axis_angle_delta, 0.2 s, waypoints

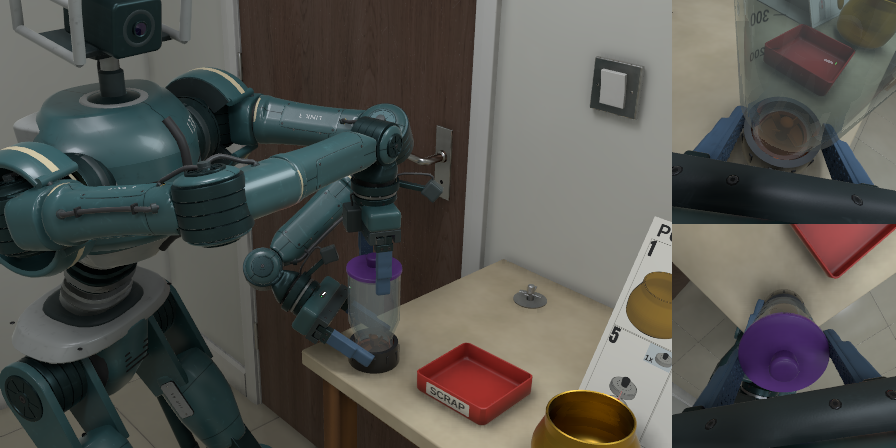R 430 71 156, 0 0 -100, 65 -76 0, 82. L 429 71 30, 87 11 -47, 12 -99 0, 78. Base. Camera 903 -986 781, -41 81 -43, 89 45 -1

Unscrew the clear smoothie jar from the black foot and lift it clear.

right position: -0.1 0.0 -0.2; rotation: 0.00 0.00 -1.00 3.0; gripper: 10.2
left position: 0.1 0.0 0.1; rotation: -0.06 -0.49 -0.87 0.2; gripper: 6.5
base: 0.0 -0.1 0.1
